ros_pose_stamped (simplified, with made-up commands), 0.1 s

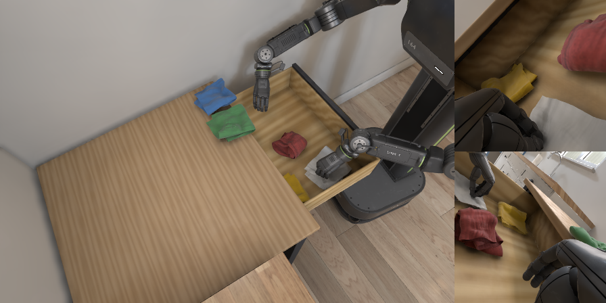R 513 -272 760, 12 21 -97, 46 86 24, 29, tips 13 19 105, 18 60 106, 3 60 105, -10 61 102, -23 62 92. L 427 55 688, 5 0 -100, -100 1 -5, 0, tips 13 -36 104, 18 -42 105, 4 -44 106, -10 -38 102, -24 -40 92. Base. Camera 873 429 1802, -11 -48 -87, -92 38 -9
right_pose: {position: {x: 0.5125, y: -0.2721, z: 0.7603}, orientation: {x: 0.241, y: 0.963, z: 0.119, w: 0.030}}
right_gripper: {position: 0.0292}
right_thumb: {thumb_x: 0.0128, thumb_y: 0.0186, thumb_z: 0.1049}
right_index: {index_x: 0.0176, index_y: 0.0603, index_z: 0.1057}
right_middle: {middle_x: 0.0032, middle_y: 0.0604, middle_z: 0.1052}
right_ring: {ring_x: -0.0104, ring_y: 0.0609, ring_z: 0.1021}
right_little: {little_x: -0.0234, little_y: 0.0622, little_z: 0.0921}
left_pose: {position: {x: 0.4271, y: 0.0551, z: 0.6881}, orientation: {x: -0.702, y: 0.712, z: -0.018, w: 0.019}}
left_gripper: {position: 0.0000}
left_thumb: {thumb_x: 0.0132, thumb_y: -0.0360, thumb_z: 0.1040}
left_index: {index_x: 0.0175, index_y: -0.0420, index_z: 0.1050}
left_middle: {middle_x: 0.0037, middle_y: -0.0442, middle_z: 0.1058}
left_ring: {ring_x: -0.0104, ring_y: -0.0382, ring_z: 0.1017}
left_little: {little_x: -0.0236, little_y: -0.0399, little_z: 0.0919}
base: {forward: 0.0000, left: 0.0000, turn_left: 0.000}

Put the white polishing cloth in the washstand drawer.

right_pose: {position: {x: 0.5126, y: -0.2721, z: 0.7602}, orientation: {x: 0.241, y: 0.963, z: 0.119, w: 0.030}}
right_gripper: {position: 0.0290}
right_thumb: {thumb_x: 0.0129, thumb_y: 0.0186, thumb_z: 0.1049}
right_index: {index_x: 0.0175, index_y: 0.0601, index_z: 0.1057}
right_little: {little_x: -0.0234, little_y: 0.0621, little_z: 0.0921}
left_pose: {position: {x: 0.4248, y: 0.0543, z: 0.7051}, orientation: {x: -0.702, y: 0.712, z: -0.018, w: 0.019}}
left_thumb: {thumb_x: 0.0153, thumb_y: -0.0543, thumb_z: 0.0961}
left_index: {index_x: 0.0166, index_y: -0.0317, index_z: 0.1010}
left_middle: {middle_x: 0.0041, middle_y: -0.0373, middle_z: 0.1026}
left_ring: {ring_x: -0.0104, ring_y: -0.0389, ring_z: 0.1017}
left_little: {little_x: -0.0235, little_y: -0.0406, little_z: 0.0919}
